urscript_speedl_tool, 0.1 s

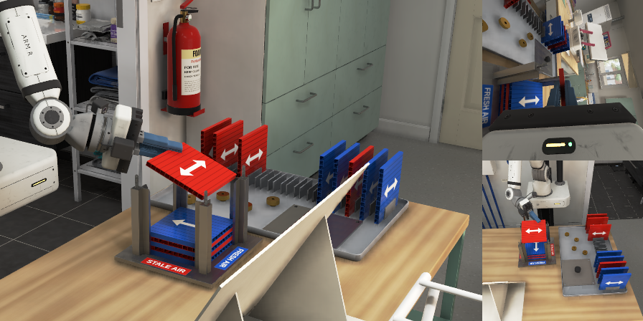R -108 461 1272, 95 27 16, 29 -94 -15, 8. Base. Camera 643, 1 35 94, 100 -3 0

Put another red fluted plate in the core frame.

speedl(in_tool([-0.032, -0.135, 0.039, 0.00, 0.00, 0.00]), a=5)
rq_move(242)
set_base([0.000, 0.000, 0.00])
